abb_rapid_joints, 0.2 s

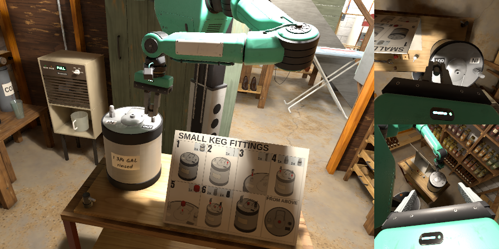R joints 85 38 -27 141 -73 89 7, 319 -80 749, 24 71 -66, 93 3 37, 110. L joints 61 63 -79 123 -114 83 93, 473 298 323, 10 2 -99, 54 -84 4, 18. Torso joints 863. Base. Camera 882 891 687, -61 -62 -49, -75 66 8
T_ROB_R: MoveAbsJ [85.0,37.6,-27.1,140.8,-72.5,89.1,6.9], vmax, fine, tool0;
T_ROB_R: g_MoveTo 110.0;
T_ROB_L: MoveAbsJ [61.1,63.5,-78.6,122.9,-114.2,82.7,92.6], vmax, fine, tool0;
T_ROB_L: g_MoveTo 18.2;
Set_torso [863.3];
Set_base [0.0,0.0,0.0];

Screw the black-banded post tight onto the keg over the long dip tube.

T_ROB_R: MoveAbsJ [85.1,37.5,-27.2,140.8,-72.6,89.1,7.0], vmax, fine, tool0;
T_ROB_L: MoveAbsJ [60.2,60.7,-78.9,124.0,-111.0,85.0,94.5], vmax, fine, tool0;
T_ROB_L: g_MoveTo 0.5;
Set_base [0.1,0.0,0.0];
